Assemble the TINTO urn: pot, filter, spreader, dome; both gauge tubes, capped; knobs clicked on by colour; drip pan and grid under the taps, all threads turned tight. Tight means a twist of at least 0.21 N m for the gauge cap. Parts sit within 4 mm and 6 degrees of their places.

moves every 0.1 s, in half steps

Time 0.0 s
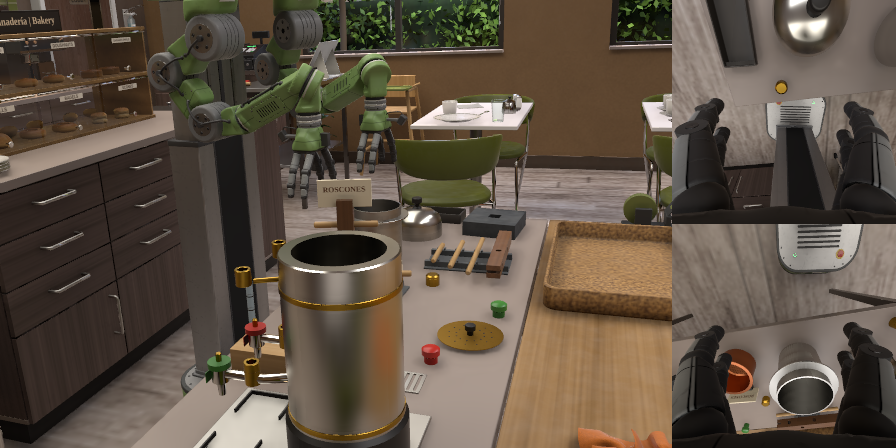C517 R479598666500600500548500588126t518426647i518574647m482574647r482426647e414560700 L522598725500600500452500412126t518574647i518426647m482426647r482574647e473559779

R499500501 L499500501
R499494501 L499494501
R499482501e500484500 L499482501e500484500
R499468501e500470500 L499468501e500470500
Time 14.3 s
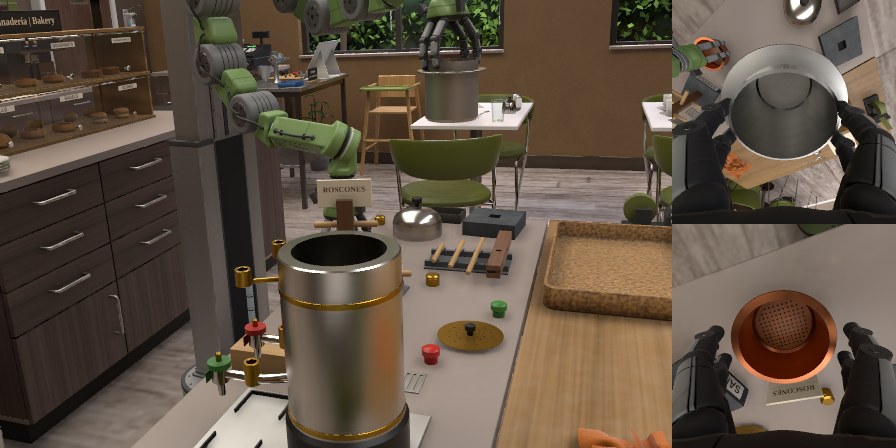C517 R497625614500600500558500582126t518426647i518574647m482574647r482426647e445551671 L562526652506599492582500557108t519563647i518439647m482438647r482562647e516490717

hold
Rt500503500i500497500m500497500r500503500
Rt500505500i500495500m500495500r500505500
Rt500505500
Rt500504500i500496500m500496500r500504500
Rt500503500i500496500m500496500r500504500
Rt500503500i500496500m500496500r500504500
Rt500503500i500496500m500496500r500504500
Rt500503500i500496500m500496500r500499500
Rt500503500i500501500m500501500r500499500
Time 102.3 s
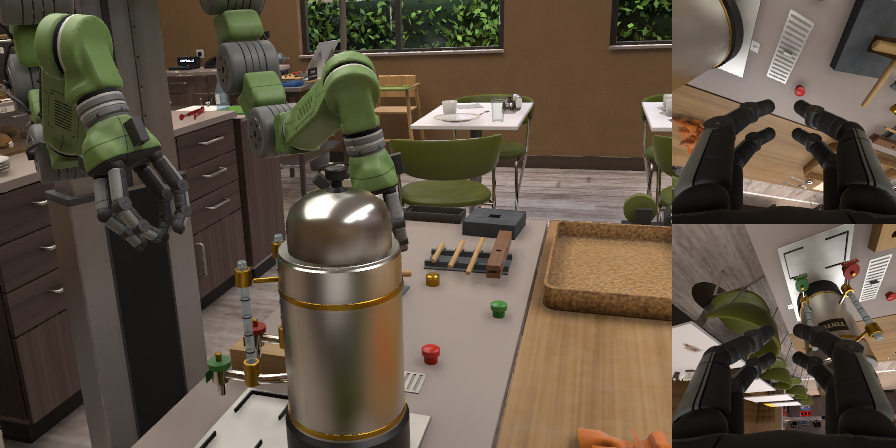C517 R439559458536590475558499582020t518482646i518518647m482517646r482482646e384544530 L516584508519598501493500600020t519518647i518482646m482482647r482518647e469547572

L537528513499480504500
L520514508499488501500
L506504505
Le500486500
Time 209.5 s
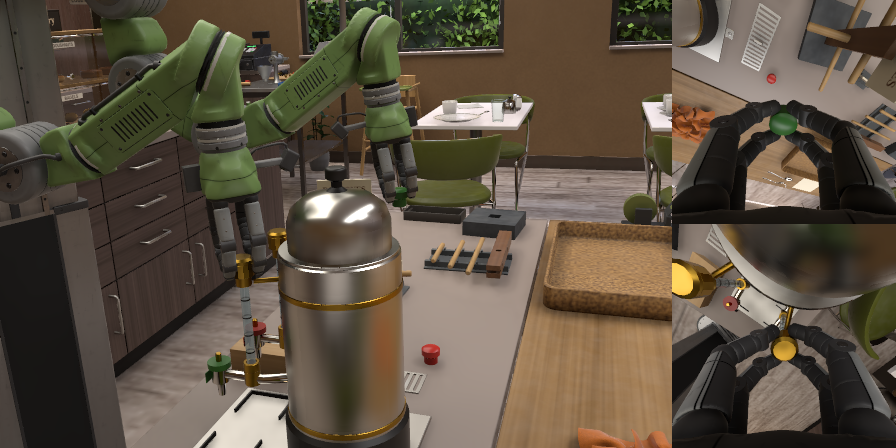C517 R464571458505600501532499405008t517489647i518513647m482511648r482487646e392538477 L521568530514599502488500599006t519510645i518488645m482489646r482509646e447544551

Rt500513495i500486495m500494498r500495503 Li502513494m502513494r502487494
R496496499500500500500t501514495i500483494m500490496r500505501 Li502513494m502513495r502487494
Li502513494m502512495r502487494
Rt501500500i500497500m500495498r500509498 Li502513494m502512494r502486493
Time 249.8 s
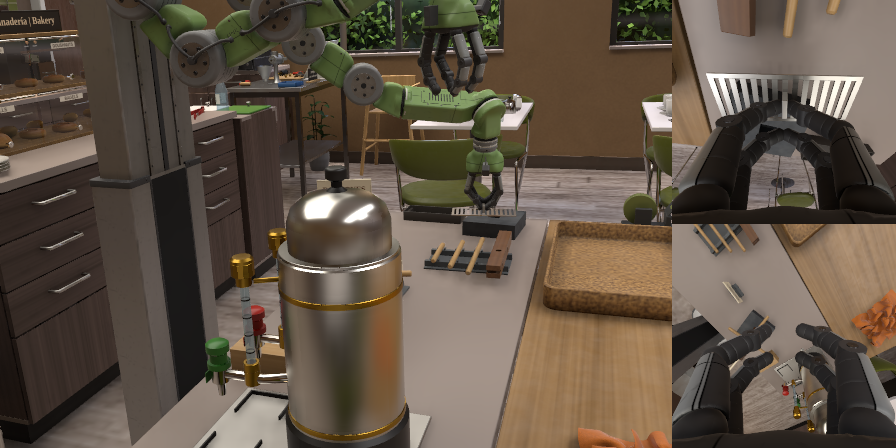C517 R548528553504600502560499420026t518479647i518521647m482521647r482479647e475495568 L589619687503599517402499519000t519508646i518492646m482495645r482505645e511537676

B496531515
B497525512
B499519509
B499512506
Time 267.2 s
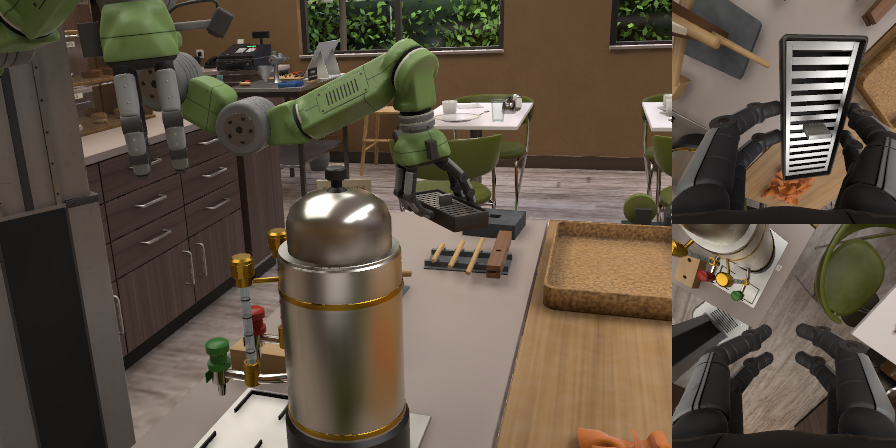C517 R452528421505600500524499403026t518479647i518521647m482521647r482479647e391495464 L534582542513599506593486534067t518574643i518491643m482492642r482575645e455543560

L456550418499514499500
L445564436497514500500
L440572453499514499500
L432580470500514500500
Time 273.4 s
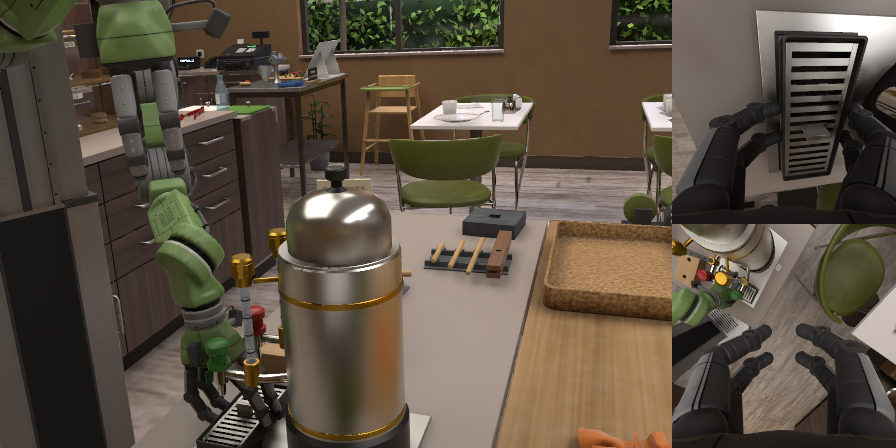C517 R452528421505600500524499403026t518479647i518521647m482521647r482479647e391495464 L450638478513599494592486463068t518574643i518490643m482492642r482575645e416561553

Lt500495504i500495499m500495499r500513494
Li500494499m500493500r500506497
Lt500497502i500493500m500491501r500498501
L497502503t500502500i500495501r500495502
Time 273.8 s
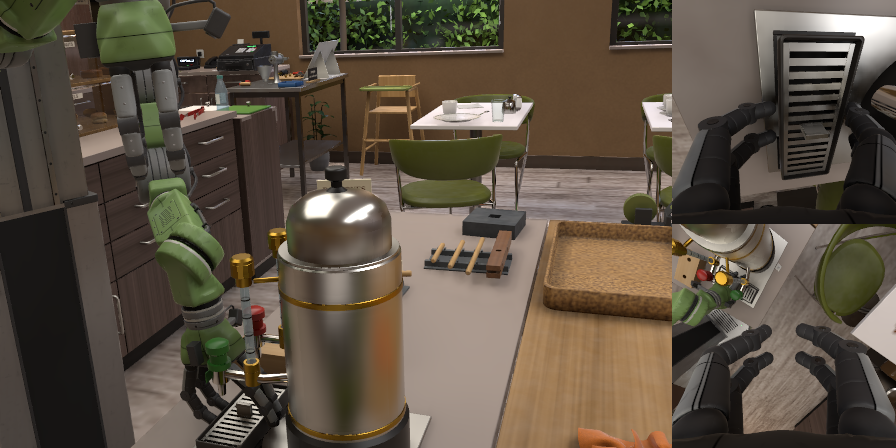C517 R452528421505600500524499403026t518479647i518521647m482521647r482479647e391495464 L450637478513599494592486463076t518574646i518482641m482482642r482585640e416561553

Lt500506498m500497501r500496502
Lt500510496m500499501
Lt500514493
Lt500508496i500500502m500501502r500500501
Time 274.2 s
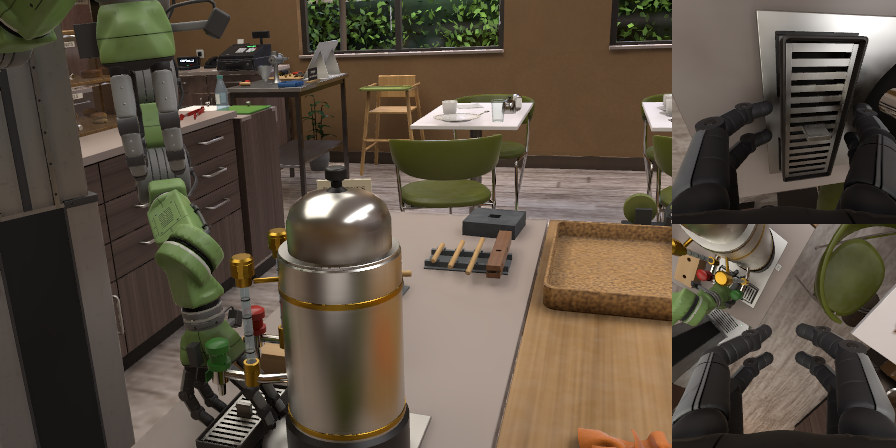C517 R452528421505600500524499403026t518479647i518521647m482521647r482479647e391495464 L450638478513599494592486463090t518586641i518480643m482479643r482582642e416561553

Lt500503499i500501502m500502502r500500501
Lt500497502i500502502
Lt500495503i500501502m500501502
L499496501t500495503
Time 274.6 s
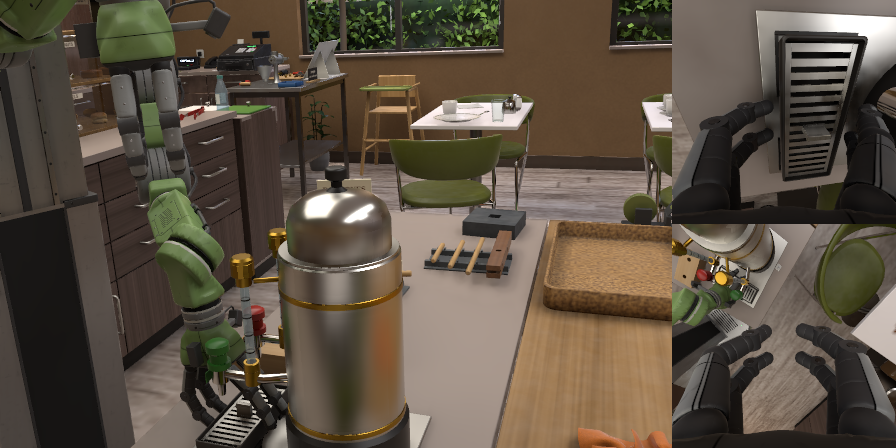C517 R452528421505600500524499403026t518479647i518521647m482521647r482479647e391495464 L450638478513599494592486463089t518586641i518481645m482480645r482582643e416561553

L499484501
L496472502
L482466508
L464468516
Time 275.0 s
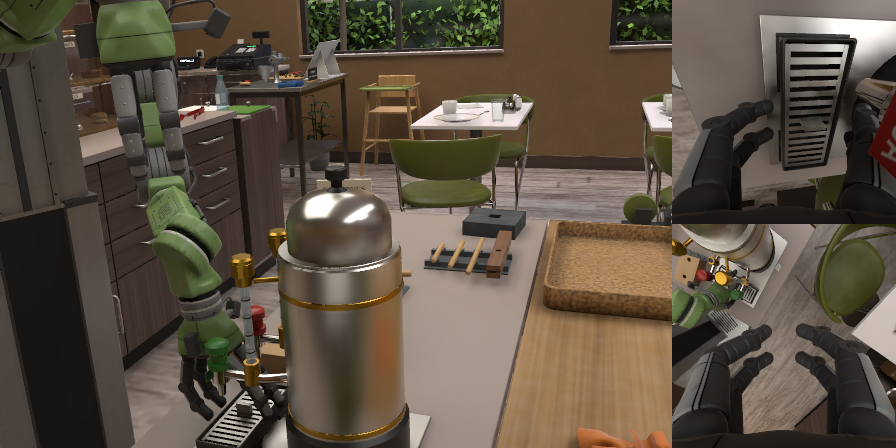C517 R452528421505600501524499403026t518479647i518521647m482521647r482479647e391495464 L450634478513599494592486463087t518583643i518480646m482480646r482582643e415561555

L433476525
L409484534
L400492538
L408494535
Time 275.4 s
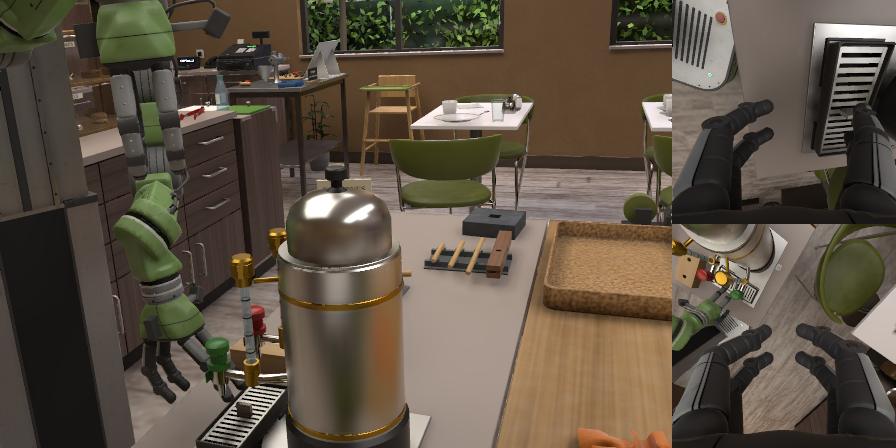C517 R452528421505600501524499403026t518479647i518521647m482521647r482479647e391495464 L432629485513599494592485463087t518583643i518480646m482480646r482582643e410563564

L432496527
L458496516
L480498506
hold
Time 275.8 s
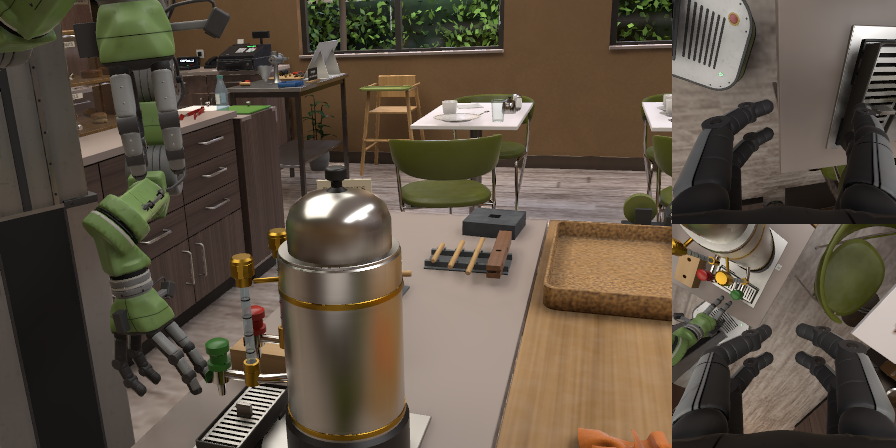C517 R452528421505600500524499403026t518479647i518521647m482521647r482479647e391495464 L422629488513599494592486463087t518583643i518480646m482480646r482582643e409563569

L497500503
hold
hold
hold
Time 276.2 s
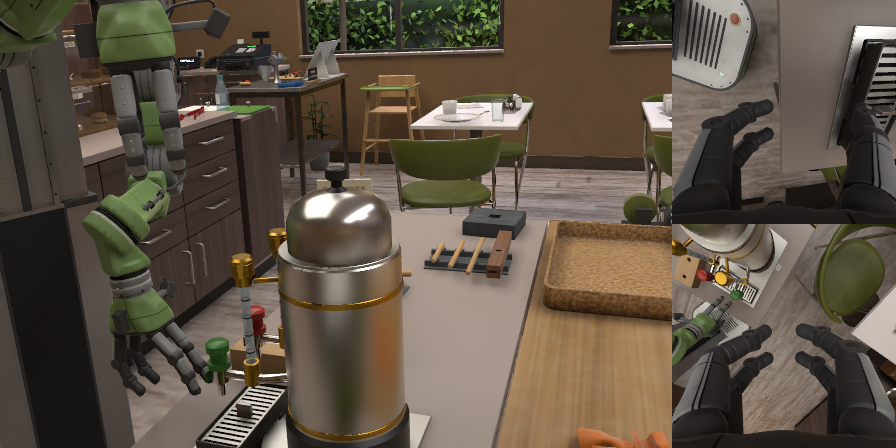C517 R452528421505600500524499403026t518479647i518521647m482521647r482479647e391495464 L422629488513599494592486463087t518583643i518480646m482480646r482582643e409563569

L499500501
hold
hold
hold
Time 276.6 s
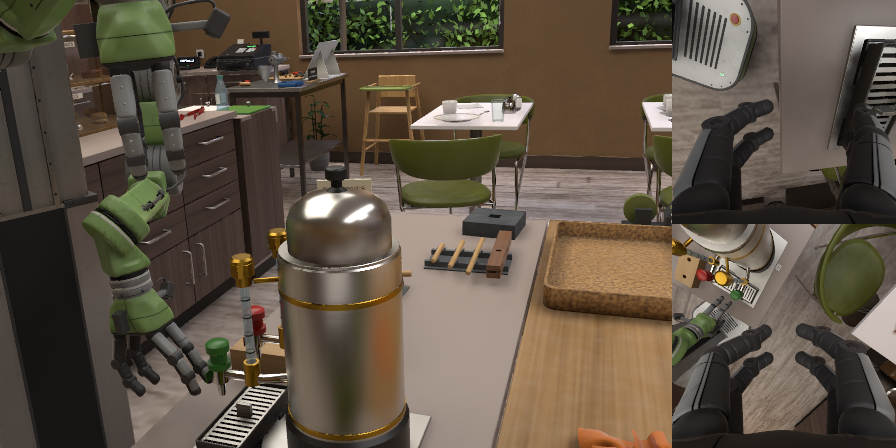C517 R452528421505600500524499403026t518479647i518521647m482521647r482479647e391495464 L422629488513599494592486463087t518583643i518480646m482480646r482582643e409563569

done
